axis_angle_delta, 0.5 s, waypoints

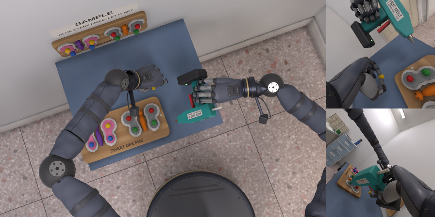R 515 -3 944, 17 71 -69, -16 71 69, 22, tips 16 26 125, 21 64 125, 4 63 125, -12 61 122, -29 60 109. L 588 139 838, 0 0 -100, -22 98 0, 3, tips 18 -33 106, 18 -58 108, 6 -44 68, -10 -41 61, -21 -39 55. Base. Camera 318 136 2164, 14 -2 -99, -13 -99 0

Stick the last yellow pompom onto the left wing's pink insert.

right position: 0.0 0.1 0.2; rotation: 0.83 0.51 0.23 0.3; gripper: 0.8; thumb: 0.0 3.4 -1.3; index: -0.1 -1.7 -0.6; middle: 0.1 -0.8 -0.3; ring: 0.1 -0.4 -0.2; little: 0.0 -0.1 0.0
left position: -4.8 9.7 0.0; rotation: -0.40 0.04 -0.91 0.6; gripper: 0.0; thumb: 0.0 -0.3 -0.2; index: 0.1 0.5 -0.2; middle: 0.0 0.0 -0.3; ring: 0.0 -0.1 -0.3; little: 0.0 -0.1 -0.2
base: 0.0 0.0 0.0
